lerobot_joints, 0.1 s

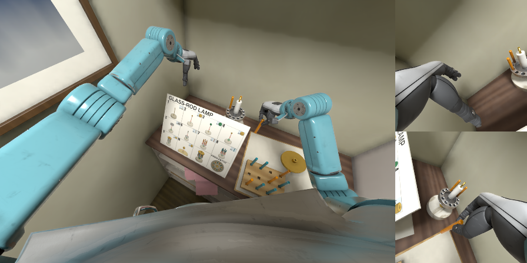R joints 7 28 8 120 27 -88 7, 433 -349 241, 1 0 -100, 100 -1 1, 0, tips 15 35 124, 16 56 125, 7 45 63. L joints 76 -7 -48 40 47 -57 0, 656 -57 355, 10 -11 -99, -80 58 -15, 96, tips 15 12 123, 21 -106 124, 4 -106 125. Torso joints 455. Base. Camera 100 -10 701, 57 -8 -82, -14 -99 0
{"right_j1.pos": 7.3, "right_j2.pos": 27.5, "right_j3.pos": 8.5, "right_j4.pos": 120.3, "right_j5.pos": 27.4, "right_j6.pos": -88.0, "right_j7.pos": 7.2, "right_grip.pos": 0, "right_thumb_x.pos": 15.1, "right_thumb_y.pos": 35.2, "right_thumb_z.pos": 124.1, "right_index_x.pos": 16.0, "right_index_y.pos": 56.3, "right_index_z.pos": 125.2, "right_middle_x.pos": 6.7, "right_middle_y.pos": 44.9, "right_middle_z.pos": 62.7, "left_j1.pos": 76.1, "left_j2.pos": -7.3, "left_j3.pos": -47.6, "left_j4.pos": 39.7, "left_j5.pos": 46.6, "left_j6.pos": -57.0, "left_j7.pos": -0.4, "left_grip.pos": 100, "left_thumb_x.pos": 15.2, "left_thumb_y.pos": 12.0, "left_thumb_z.pos": 123.1, "left_index_x.pos": 21.2, "left_index_y.pos": -105.7, "left_index_z.pos": 124.2, "left_middle_x.pos": 4.1, "left_middle_y.pos": -106.2, "left_middle_z.pos": 125.3, "t1.pos": 454.7, "forward.pos": 0.0, "left.pos": 0.0, "turn_left.pos": 0.0}

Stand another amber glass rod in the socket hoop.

{"right_j1.pos": 17.8, "right_j2.pos": 26.8, "right_j3.pos": 3.1, "right_j4.pos": 108.2, "right_j5.pos": 25.5, "right_j6.pos": -84.9, "right_j7.pos": 6.0, "right_grip.pos": 0, "right_thumb_x.pos": 17.1, "right_thumb_y.pos": 50.2, "right_thumb_z.pos": 119.0, "right_index_x.pos": 19.1, "right_index_y.pos": 41.6, "right_index_z.pos": 119.3, "right_middle_x.pos": 6.7, "right_middle_y.pos": 44.9, "right_middle_z.pos": 62.7, "left_j1.pos": 76.1, "left_j2.pos": -7.3, "left_j3.pos": -47.6, "left_j4.pos": 39.7, "left_j5.pos": 46.6, "left_j6.pos": -57.0, "left_j7.pos": -0.4, "left_grip.pos": 100, "left_thumb_x.pos": 15.2, "left_thumb_y.pos": 12.0, "left_thumb_z.pos": 123.1, "left_index_x.pos": 21.2, "left_index_y.pos": -105.7, "left_index_z.pos": 124.2, "left_middle_x.pos": 4.1, "left_middle_y.pos": -106.2, "left_middle_z.pos": 125.3, "t1.pos": 454.8, "forward.pos": 0.0, "left.pos": 0.1, "turn_left.pos": 0.0}
